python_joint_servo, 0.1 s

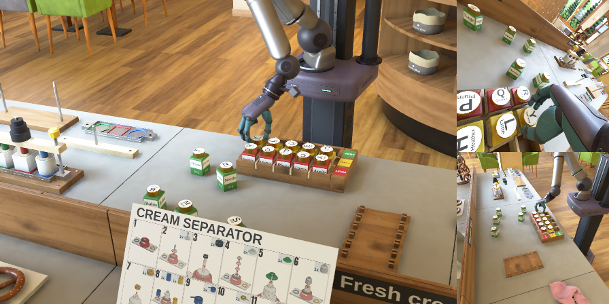R joints 47 43 54 141 62 -56 -41, 393 -44 89, 0 0 -100, 80 -60 0, 42, tips 15 16 125, 24 73 126, 6 73 126, -10 43 56, -22 41 51. Torso joints 672. Base. Camera 1737 701 881, -74 -47 -48, -51 86 -5
arm.servo_j([0.820, 0.747, 0.941, 2.456, 1.078, -0.980, -0.723])
arm.gripper.move(0.042)
arm.move_thumb(0.015, 0.016, 0.125)
arm.move_index(0.024, 0.073, 0.126)
arm.move_middle(0.006, 0.073, 0.126)
arm.move_ring(-0.010, 0.043, 0.056)
arm.move_little(-0.022, 0.041, 0.051)
torso.move(0.672)
base.move(0.000, 0.000, 0.000)

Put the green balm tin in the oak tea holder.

arm.servo_j([0.856, 0.664, 0.987, 2.448, 1.165, -0.919, -0.790])
arm.gripper.move(0.059)
arm.move_thumb(0.015, 0.010, 0.125)
arm.move_index(0.024, 0.084, 0.125)
arm.move_middle(0.006, 0.084, 0.126)
arm.move_ring(-0.010, 0.042, 0.060)
arm.move_little(-0.021, 0.039, 0.056)
